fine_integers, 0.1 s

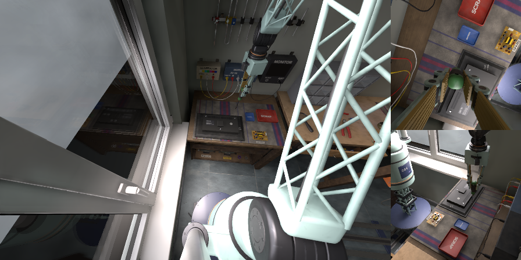R 784 -41 273, 0 0 -100, -97 -26 0, 31. Camera 50 217 882, 54 5 -84, 9 -100 0
78420,-4136,27294,-24899,19152,-89,3057

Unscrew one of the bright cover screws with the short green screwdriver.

75734,-4122,27387,-21205,23223,56,45
